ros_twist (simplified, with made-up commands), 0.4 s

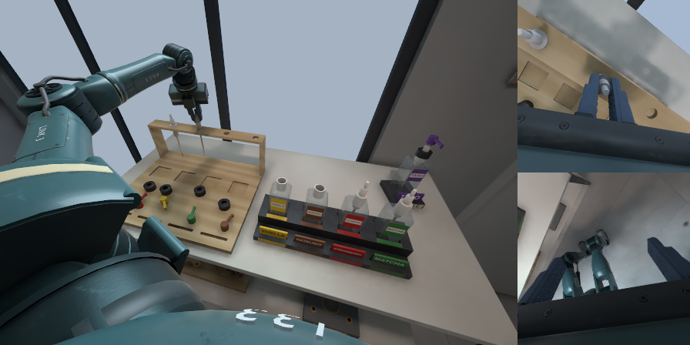R 339 -351 1151, 0 0 -100, -34 -94 0, 110. L 475 654 1022, 24 24 -94, 71 -71 0, 14. Base. Head 39 40. Camera 95 54 1335, 59 48 -65, 64 -77 0

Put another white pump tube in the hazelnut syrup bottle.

right_twist: {linear: {x: 0.000, y: 0.000, z: 0.000}, angular: {x: 0.00, y: 0.00, z: 0.00}}
right_gripper: {position: 0.110}
left_twist: {linear: {x: 0.000, y: -0.004, z: 0.249}, angular: {x: 0.00, y: 0.00, z: 0.00}}
left_gripper: {position: 0.000}
cmd_vel: {linear: {x: 0.000, y: 0.000}, angular: {z: 0.000}}
head: {pan: 0.00, tilt: 0.00}
